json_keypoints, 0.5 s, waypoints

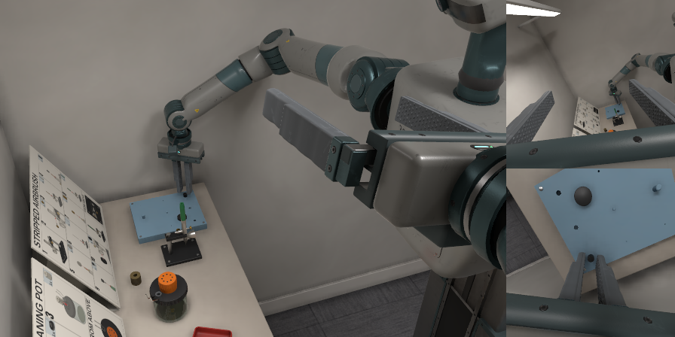R 407 -707 52, 0 1 -100, 83 -55 0, 19. L 419 238 842, 7 -98 -16, -97 -3 -24, 128. Base. Camera 629 604 1078, -26 -77 -59, -95 32 0
{"right": {"points": [406.7, -708.2, 172.3, 390.6, -696.5, 52.4, 423.1, -718.0, 52.3]}, "left": {"points": [410.0, 356.3, 861.4, 346.9, 235.8, 824.4, 490.6, 240.6, 859.5]}, "base": [0.0, 0.0, 0.000]}

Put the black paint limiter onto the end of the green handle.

{"right": {"points": [405.2, -709.7, 152.6, 389.0, -699.3, 32.6, 422.0, -720.0, 32.7]}, "left": {"points": [409.7, 356.8, 861.1, 346.5, 236.3, 824.4, 490.2, 241.2, 859.4]}, "base": [0.1, 0.0, 0.000]}
